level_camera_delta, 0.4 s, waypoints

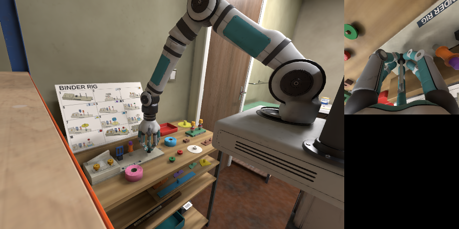R -90 414 710, 0 100 0, -68 0 74, 25, tips 0 -20 146, 19 -7 146, 12 16 146, -12 17 146, -20 -6 147. Base. Camera 458, 2 31 95, 100 -7 0

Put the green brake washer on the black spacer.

R508429496500501500518t500491500i508498500m505507500r495507500l492497500
